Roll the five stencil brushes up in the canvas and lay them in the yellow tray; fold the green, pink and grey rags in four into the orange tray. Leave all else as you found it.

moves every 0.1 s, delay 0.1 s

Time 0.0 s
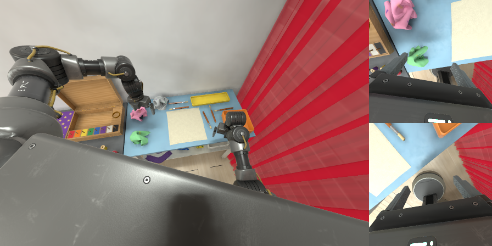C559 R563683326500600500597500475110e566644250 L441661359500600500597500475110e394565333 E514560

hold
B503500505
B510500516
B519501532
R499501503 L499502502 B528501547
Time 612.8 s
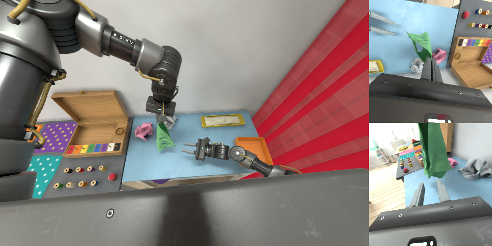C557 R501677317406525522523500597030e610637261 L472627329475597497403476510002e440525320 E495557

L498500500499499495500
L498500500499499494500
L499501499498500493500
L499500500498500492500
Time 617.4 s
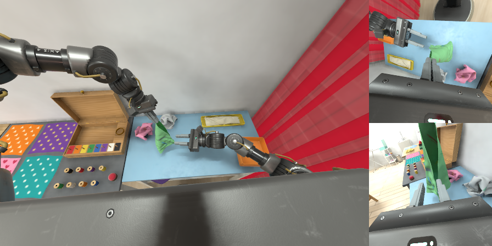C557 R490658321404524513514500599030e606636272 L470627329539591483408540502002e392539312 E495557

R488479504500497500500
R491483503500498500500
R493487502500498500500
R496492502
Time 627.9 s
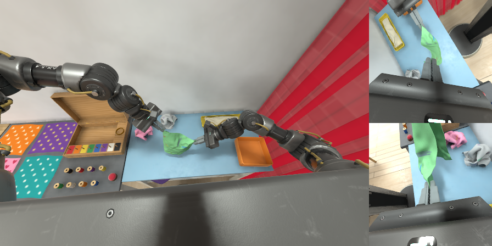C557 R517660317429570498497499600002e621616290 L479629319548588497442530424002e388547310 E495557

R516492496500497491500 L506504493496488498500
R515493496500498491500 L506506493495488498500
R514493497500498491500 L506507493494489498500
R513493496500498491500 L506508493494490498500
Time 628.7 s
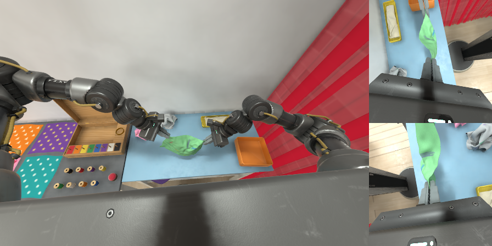C557 R529654314449586496492500600002e622603302 L484635313554584501471520406002e388556311 E495557

R512493495501500491500e495481517 L506511493494490497500
R511494495501499491500e494482517 L506511493494490497500
R511493496500499491500e492480518 L506510493495490497500
R512493496500500491500e492480517 L506511492495490497500
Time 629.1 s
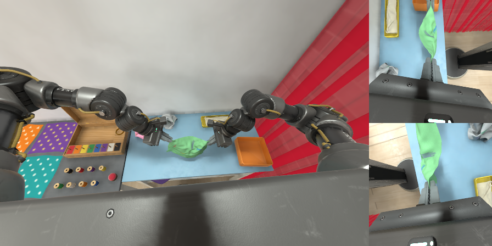C557 R534651312461592497492500600002e620596309 L487639310557582502486512402002e388562310 E495557

R512493496501500491500e491479517 L505510492494491497500
R511494496501500492500e492477516 L505509493494491497500
R510494497500500493500e493476515 L505508495495492498500
R508495497500500494500e493479513 L504507495497493498500
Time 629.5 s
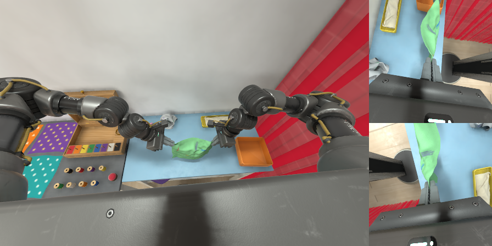C557 R539648310472596498492500600002e617587316 L489644307560580503500504400002e388569309 E495557

R507496498500500495500e493483510 L503506496497495498500
R505497498500499496500e495486508 L502504497498496499500
R503498498500499497500e497489506 L502503498498497499500
R502499499e498490504
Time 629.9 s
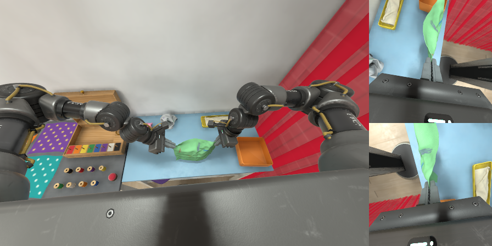C557 R541646309479598498492500600002e615579320 L491646306561579505507500400002e388573308 E495557

R501499500e500493502
Re500495501
hold
hold
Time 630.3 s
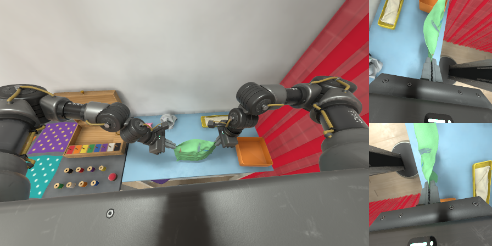C557 R542646309480598498492500600002e614576321 L491646306562578504508500400002e388574308 E495557

hold
hold
hold
hold
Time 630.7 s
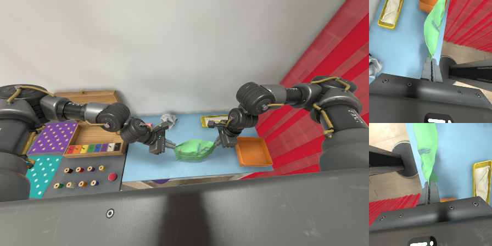C557 R542646309480598498492500600002e614576321 L491646306562578504508500400002e388574308 E495557

hold
hold
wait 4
L500501499
R501501500e499494501
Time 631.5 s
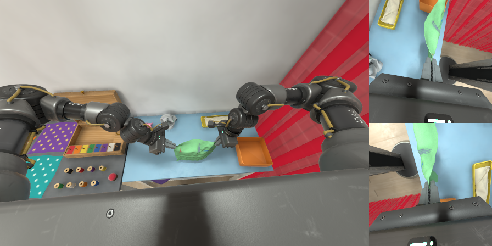C557 R542646309479598498492500600002e614576321 L491646306562579504508500400002e388574308 E495557

R501503500500500499500e498493503 L499503500
R502505500e499494502 L498505500
R503508500500500499500e499498500 L496509500
R504511502500500498500e499501500 L496511501
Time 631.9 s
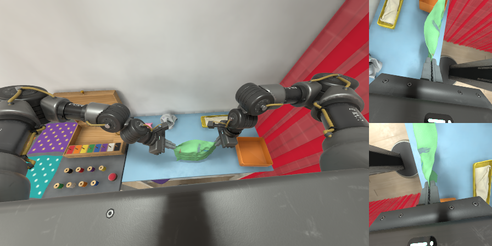C557 R542647309480598498492500600002e614574322 L490647306562579504508500400002e387575308 E495557

R503512504e499501500 L497512503
R502513505500500499500e499501500 L497513506
R502512508e500498500 L498513508
R500512509e498497501 L498512509
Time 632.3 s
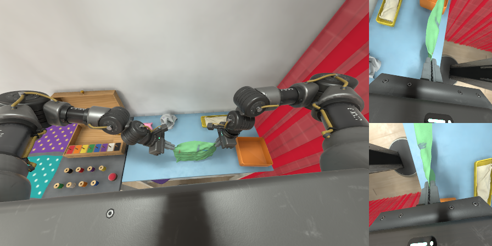C557 R543653311483598498492500600002e614574322 L489652307562578504508500400002e386578306 E495557

R499511511e498498501 L499512509
R499511512 L499511510500499500500
R500510512 L499510511
R500509512 L499509512
